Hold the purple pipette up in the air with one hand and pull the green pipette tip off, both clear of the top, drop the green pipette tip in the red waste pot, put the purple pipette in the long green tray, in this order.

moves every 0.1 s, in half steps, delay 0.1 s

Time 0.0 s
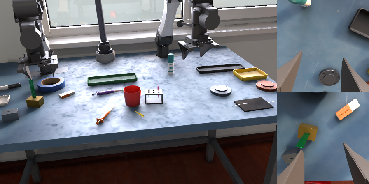C526 R408596475499600503596500529075 L550597517499600502596500529075

hold
R505492502499492498500 L495494498498508501500
R514482503497480493500 L485486495494520502500
R534476506493464488500 L472476487488536507500
R560476511489448483500 L452468482482552509500
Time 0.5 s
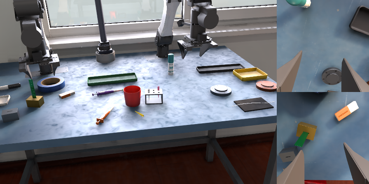C526 R411594475503600502591497540075 L548596517497600499599503517075

R580484518488436479500 L438466479478564511500
R585500525489432477493 L434468479478568511492
R583514526489432477500 L431474477479568512500
R579522525489432477492 L431480477479568512482
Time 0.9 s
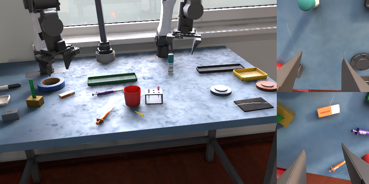C526 R427593479518598498564489576068 L535590512487598489595510472075

R578528523487432477500 L429482476477568513500
R577534526488432479492 L429482478477568511473
R574538525488430479500 L428484481478568511500
R570540524489430477491 L426486482478568511490
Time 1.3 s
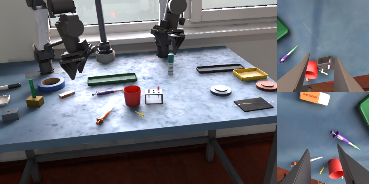C526 R442600484532595503521490597052 L521587508472595485571510431048

R560542522489432477500 L429486483479568512500
R556544521489434478500 L433484481479568512500
R543540516491444482500 L445488485480556510500
R530532512492458486500 L460494490486540508500
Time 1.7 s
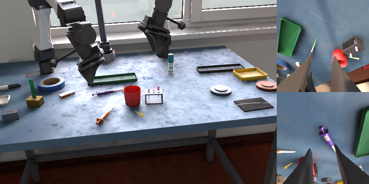C526 R452608488543590512477498597043 L509585505459590487535502406038

R516524507497476493500 L477500496493524505500
L490500497499510503497
R501508504 L495500498500504500497
L495500498500502500497
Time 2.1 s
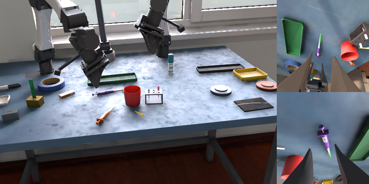C526 R454611488544588515467500594043 L506585504456589489525500403035

hold
hold
R507518506502498499500
R514536508504498499500
R518546512504498500500
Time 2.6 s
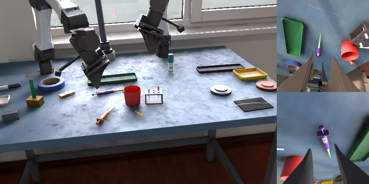C526 R455614489545588516466500594043 L506585504456589489525500403035

R518546512506500500489
R515536511
R510526509504500500500
R507514506
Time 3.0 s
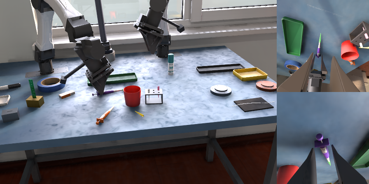C526 R458620490545588518466497594032 L506585504456589489525500403035

hold
hold
R501504502502500499468
hold
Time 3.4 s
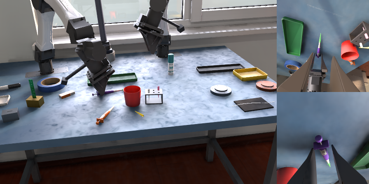C526 R458621490545587519466497594021 L506585504456589489525500403035

hold
hold
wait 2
R501488502502502499500 L485500495
R501468502501504497500 L472498489
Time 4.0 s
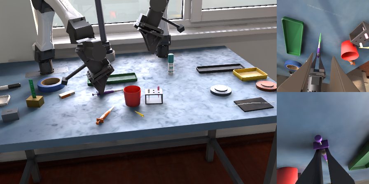C526 R458620491545587519467496594012 L505585504456589489525500403035

R503436503502506495500 L456498485
R506412500502508493500 L446498482
R507404497501508491500 L441498482
R506414500501508491500 L446498482
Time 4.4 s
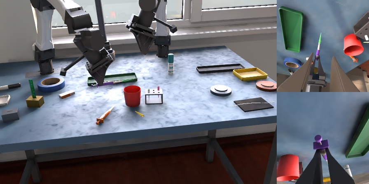C526 R459606491548586518471496596012 L495584501456589489525500403035

R503436501502508493500 L459498488
R501456502502506495500 L471498492
R501474502500504496500
hold
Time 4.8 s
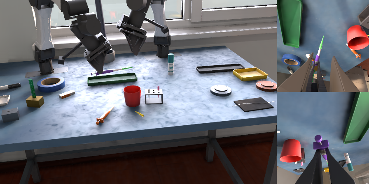C526 R459598491551584518474495597012 L489583499456589489525500403035

hold
hold
L493524498500500500500
L486548497501500502500
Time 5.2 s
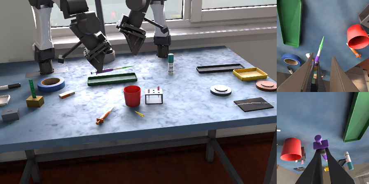C526 R459598491552584517475496597012 L489584499456589488525500403035

L483564500501500504500
L485560499500500504491
L489542500498500505500
L491526499497502503474
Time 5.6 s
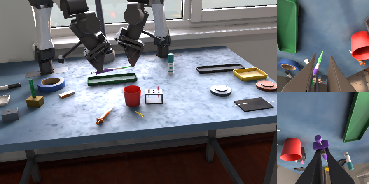C526 R459598491552584517475496597012 L486597498454588489525501403026

L494510500497502503500
hold
hold
L494500502
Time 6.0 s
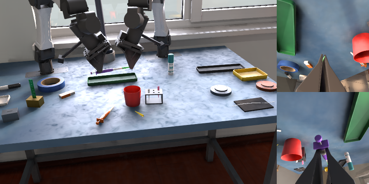C526 R459598491551584517475496597012 L487598498454588488525500403002

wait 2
R491496499501502502500 L510502505503498497500
R478500498501504508500 L521506511505496492500
R465504499501506514500 L533508517508494486500
R451508495501508519500 L545512523512492480500
R438512494501510525500 L560514528514490475500
R424516493502512532500 L574516531516488470500
R413518491501514536500 L585518536519486467500
R411518492501514536500 L587518537519486467500
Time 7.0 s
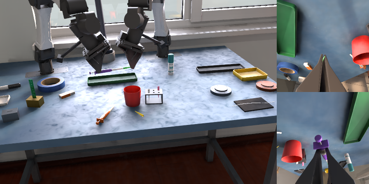C526 R452599490543589515480494598012 L493599501462592491529502404002

R448510499501508523500 L553512525
hold
R492500501
hold
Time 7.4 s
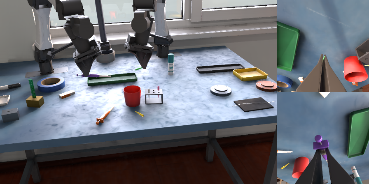C526 R446601490535593514483492598012 L499601503469595494532505406002

R497500503 L505498502500500496500
R498500511500500500500 L502498493496506491500
R498500522499500498500 L498494477492510486500
R503498540498500494500 L488492458488516481500
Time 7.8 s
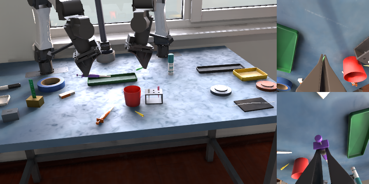C526 R445601492535592514484491598012 L499600502474596493530501404002

R507498551497500493500 L483494445487520477500
R508500559497500493500 L482494436485524474500
R506502560500500494500 L481492434485524472500
R504506559500500494500 L482492436485522474500
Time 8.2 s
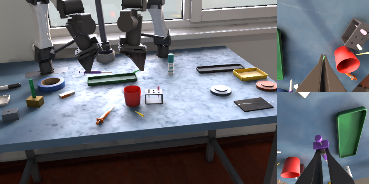C526 R447601502539591513483493598012 L496598489489598485514487402002

R505510558499500492500 L482494436485522474500
R504512561497500493500 L482496436485522474500
R504514559497500493500 L482498436485522474500
R504518550498500494500 L484504442485522474500
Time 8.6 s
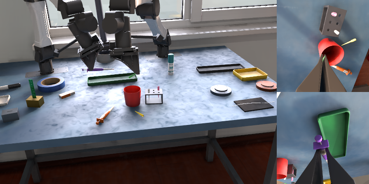C526 R447604514543589512483495598012 L492597477503597475497475403002

R503522540500500494500 L487506449485522474500
R501522525498500494500 L491512467489520477500
R499516513498500494500 L495512481491516482500
R502508506 L499512492
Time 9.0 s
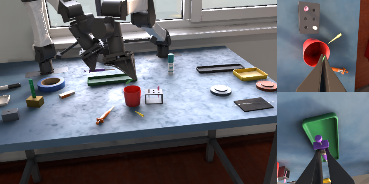C526 R448608519547588511483496598012 L490598469513593465480468407002

hold
R501500502 L497496499
hold
hold
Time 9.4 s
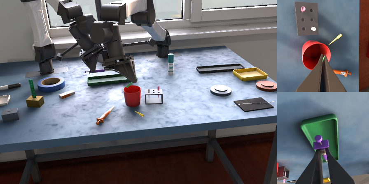C526 R448608520547588511483497598012 L490600469514593465479468408002

L497504499
L497514497
L497522499497500499500
L498518501497502499520
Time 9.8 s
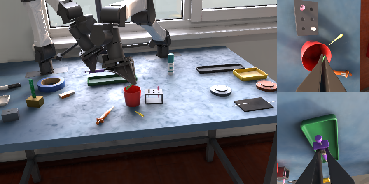C526 R448608520547588511483497598012 L490603468514592465479468408002

hold
L500498500
hold
hold
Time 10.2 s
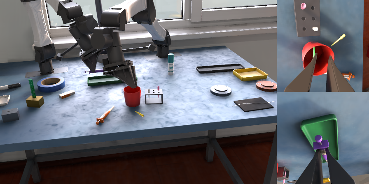C526 R448608520547588511483497598012 L490605469514592464478468408022

hold
R524508506 L497478499495500504500
R542520509 L499460498493500509500
R547540510 L506438498490500513500
R537552507500502500500 L518426497489500515500
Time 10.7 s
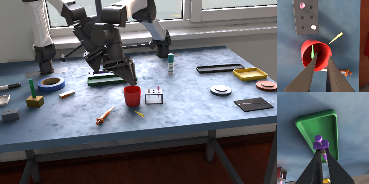C526 R454612521547587511482497598012 L491599468510592461480464409022

R523548504 L535432495489500517500
R512536504500500500518 L543446494489500517540
R503520501 L538466494491500514540
R501510502 L526482496493500509540
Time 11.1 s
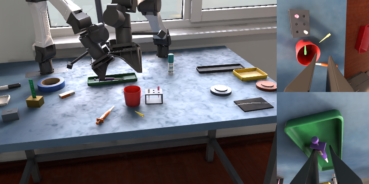C526 R457619522548587511483497598030 L498589467501589455484456412045

L513492499496502506530
L506494500
hold
hold
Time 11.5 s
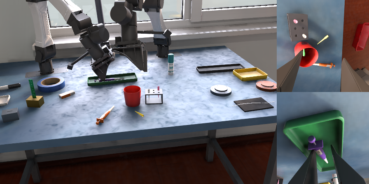C526 R457619522548587511483497598030 L499589467499589454485455412075

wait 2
R498488501
R496466500
R490436497
R483414496499500498523
R474412493
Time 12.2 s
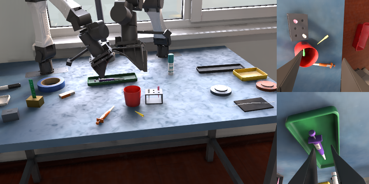C526 R455611521547588512483496598032 L499589467499589454485455412075

R466424494499500498532
R466448496
R476466499500500500500
R487482499
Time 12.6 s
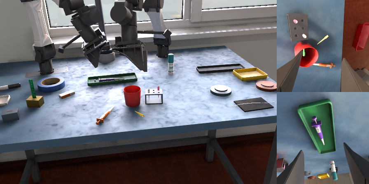C526 R449599520547587511483497598075 L499589467499589454485454412075

hold
hold
R502494499
hold
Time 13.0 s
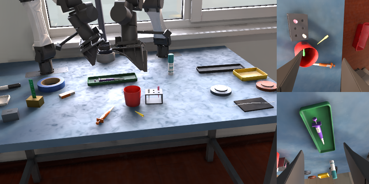C526 R448598520547588511483496598075 L499589467499589454485454412075

hold
hold
hold
hold
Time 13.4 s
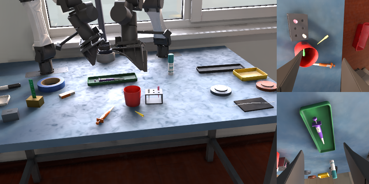C526 R448598520547588511483497599075 L499589467499589454485454412075

hold
hold
hold
hold
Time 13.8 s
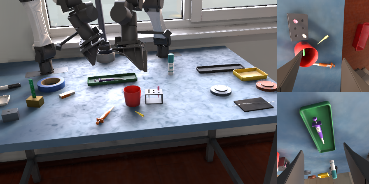C526 R448598520547588511483497599075 L499589467499589454485454412075

done
